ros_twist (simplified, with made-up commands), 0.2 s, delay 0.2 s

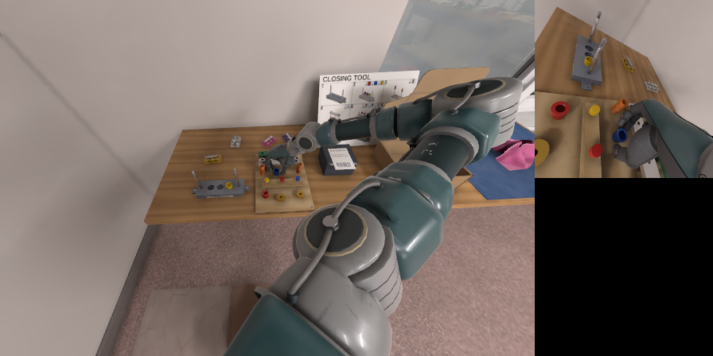R 344 -495 33, 0 0 -100, 100 8 0, 32, tips 15 23 124, 24 70 125, 6 70 126, -10 40 66, -21 39 59. Base. Head -54 50. Camera 80 -92 570, 39 -50 -77, -80 -59 -2

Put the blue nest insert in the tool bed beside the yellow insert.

twist: {linear: {x: 0.000, y: 0.000, z: 0.000}, angular: {x: 0.00, y: 0.00, z: 0.00}}
gripper: {position: 0.023}
thumb: {thumb_x: 0.000, thumb_y: 0.010, thumb_z: 0.000}
index: {index_x: 0.000, index_y: -0.010, index_z: 0.000}
middle: {middle_x: 0.000, middle_y: -0.015, middle_z: -0.003}
ring: {ring_x: 0.000, ring_y: 0.000, ring_z: 0.000}
little: {little_x: 0.000, little_y: 0.000, little_z: 0.000}
cmd_vel: {linear: {x: 0.000, y: 0.000}, angular: {z: 0.00}}
head: {pan: 0.00, tilt: 0.00}
